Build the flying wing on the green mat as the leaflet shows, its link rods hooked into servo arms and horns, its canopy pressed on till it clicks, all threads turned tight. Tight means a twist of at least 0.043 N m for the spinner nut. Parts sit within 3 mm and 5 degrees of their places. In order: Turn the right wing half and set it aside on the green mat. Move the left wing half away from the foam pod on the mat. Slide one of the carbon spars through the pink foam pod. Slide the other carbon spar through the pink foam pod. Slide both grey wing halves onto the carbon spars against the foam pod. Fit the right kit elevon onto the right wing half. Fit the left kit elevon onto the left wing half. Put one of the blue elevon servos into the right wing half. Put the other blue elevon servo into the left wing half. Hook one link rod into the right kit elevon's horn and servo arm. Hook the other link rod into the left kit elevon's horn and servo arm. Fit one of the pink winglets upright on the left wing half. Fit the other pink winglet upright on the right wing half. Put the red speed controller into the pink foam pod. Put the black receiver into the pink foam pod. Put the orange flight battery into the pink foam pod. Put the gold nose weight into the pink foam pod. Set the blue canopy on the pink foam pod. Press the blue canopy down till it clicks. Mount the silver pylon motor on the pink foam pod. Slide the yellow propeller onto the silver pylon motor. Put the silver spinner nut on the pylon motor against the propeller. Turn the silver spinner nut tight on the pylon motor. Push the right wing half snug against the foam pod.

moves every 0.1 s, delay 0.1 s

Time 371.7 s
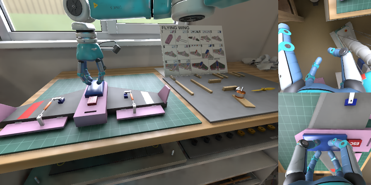C528 R457538348499600501448500415032t500477623i521500623m500522623r478500623e529479333 L401508253501600499564501577026t500520623i596500608m500481623r407500611e380431188 E464528

R501507499
R501511500
R501514500i503500501
R501517500t500499501m500502501
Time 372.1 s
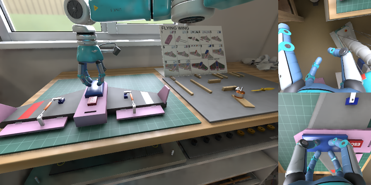C527 R457538349499600501448500415033t500477623i522500622m500523622r477500623e529480333 L401508253501600499564500577026t500520623i596500608m500481623r407500611e379432188 E464528

R501519500i503500502
R501519499i504500502
Rt500501500i499500500m500498500r503500499
Rt500502500i498500500m500497500r505500499
hold
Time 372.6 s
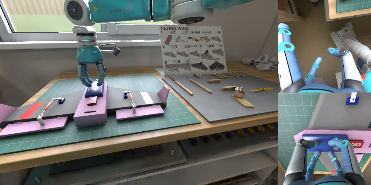C527 R457539349499600502448501415033t500477622i522500622m500523622r477500623e528481334 L401508253500600499564500577026t500520623i596500608m500481623r407500611e379432189 E464528

R501517499t500502500
R501506499
R503492499i498500500m500497500
R511472499499498499500t500501500i500500501m500499500r498500500
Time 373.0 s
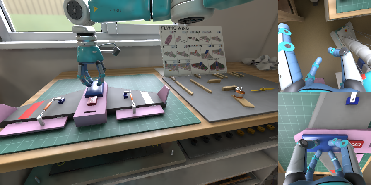C527 R457538349499600501448501415032t500477622i521500622m500522622r481500622e529480333 L401508253501600499564500577026t500520623i596500608m500481623r407500611e379432188 E464528

R521454499500494500500t500497501i504500501m500504501r494500501
R540462498500490501500t500494501i507500501m500507501r491500501
R556479498500486500500i506500501
R565493498500484500500
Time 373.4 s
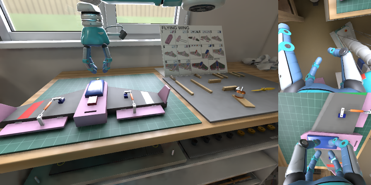C527 R467525348499600501455500411035t500475623i524500622m500524623r477500622e540473338 L401508253501600499564500577026t500520623i596500608m500481623r407500611e380431188 E464528

R565497497500483500500
R565498497500483499500
R565499498499483499500
R565500498499483500500
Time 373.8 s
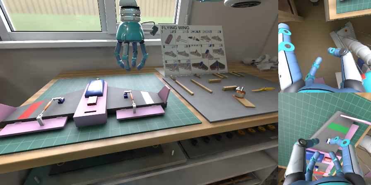C528 R495523348499600501478501402042t500472623i527500623m500528623r473500623e568471340 L401508253501600499564500577026t500520623i596500608m500481623r407500611e380431188 E464528

R566499498500483500500
R565498497500483499500e559480475
R565498498500483499500e553474470
R565499499500483500500
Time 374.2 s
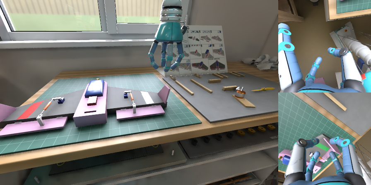C528 R523523348499600500504500400042t500472623i527500623m500528623r473500623e595465332 L401508253501600499564501577026t500520623i596500608m500481623r407500611e379431188 E464528

R565499498500483500500
R565499498500483499500
R565499498500483499500
R565499498500483500500
